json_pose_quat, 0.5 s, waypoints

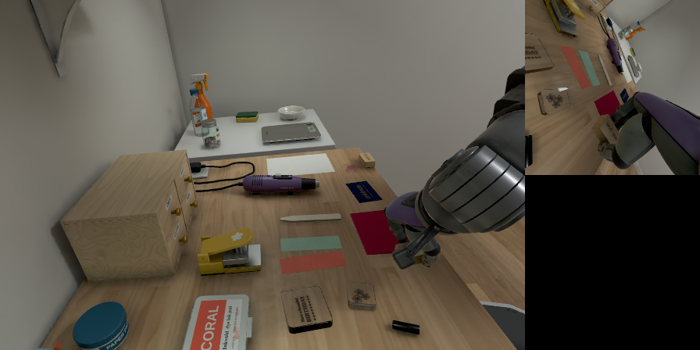R 230 372 84, -16 -33 -93, 88 -48 2, 27, tips 16 23 122, 21 66 123, 4 65 123, -13 63 120, -28 62 108. Camera 121 802 443, 64 -61 -47, -72 -68 -9
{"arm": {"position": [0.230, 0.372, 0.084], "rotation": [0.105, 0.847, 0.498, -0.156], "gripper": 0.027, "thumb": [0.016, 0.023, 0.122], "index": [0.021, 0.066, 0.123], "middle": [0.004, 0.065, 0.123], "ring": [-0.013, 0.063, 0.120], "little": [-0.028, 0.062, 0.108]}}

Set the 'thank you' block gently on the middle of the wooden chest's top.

{"arm": {"position": [0.363, 0.429, 0.174], "rotation": [0.140, 0.730, 0.656, -0.132], "gripper": 0.013, "thumb": [0.017, 0.040, 0.117], "index": [0.021, 0.057, 0.121], "middle": [0.004, 0.060, 0.121], "ring": [-0.012, 0.060, 0.119]}}
